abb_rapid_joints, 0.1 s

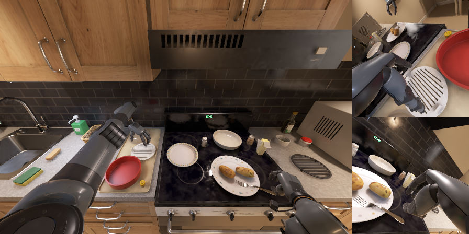R joints 1 44 -25 119 -7 -46 55, 590 -231 128, 48 4 -88, 88 2 48, 22, tips 17 27 123, 25 66 124, 6 67 124, -14 66 121. L joints 64 50 -29 13 89 -99 -110, 580 512 106, -1 3 -100, -13 99 3, 96, tips 17 10 123, 29 -102 125, 6 -104 125, -18 -104 121. Torso joints 776. Base. Camera 132 38 642, 79 36 -50, 41 -91 0
T_ROB_R: MoveAbsJ [1.4,44.4,-25.2,119.1,-7.0,-46.0,54.9], vmax, fine, tool0;
T_ROB_R: g_MoveTo 22.5;
T_ROB_R: Set_thumb [16.5,27.5,123.2];
T_ROB_R: Set_index [25.3,66.3,124.2];
T_ROB_R: Set_middle [5.6,66.6,124.2];
T_ROB_R: Set_ring [-14.3,66.4,121.2];
T_ROB_L: MoveAbsJ [64.3,49.9,-29.4,12.7,89.5,-98.7,-109.7], vmax, fine, tool0;
T_ROB_L: g_MoveTo 96.0;
T_ROB_L: Set_thumb [16.9,10.0,122.5];
T_ROB_L: Set_index [28.6,-101.5,125.0];
T_ROB_L: Set_middle [5.6,-104.1,124.7];
T_ROB_L: Set_ring [-17.7,-103.8,121.0];
Set_torso [776.2];
Set_base [0.0,0.0,0.0];

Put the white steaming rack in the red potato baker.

T_ROB_R: MoveAbsJ [2.1,44.2,-25.5,118.2,-6.7,-45.8,54.8], vmax, fine, tool0;
T_ROB_R: g_MoveTo 22.8;
T_ROB_R: Set_thumb [16.6,27.2,123.3];
T_ROB_R: Set_index [24.9,66.3,124.1];
T_ROB_R: Set_middle [5.6,66.1,124.2];
T_ROB_R: Set_ring [-14.8,67.2,121.2];
T_ROB_L: MoveAbsJ [64.4,49.9,-29.4,12.7,89.5,-98.7,-109.8], vmax, fine, tool0;
T_ROB_L: Set_thumb [16.9,10.7,122.5];
T_ROB_L: Set_index [28.6,-103.0,124.9];
T_ROB_L: Set_middle [5.6,-103.8,124.6];
T_ROB_L: Set_ring [-18.0,-104.0,121.0];
Set_base [13.0,0.0,0.0];
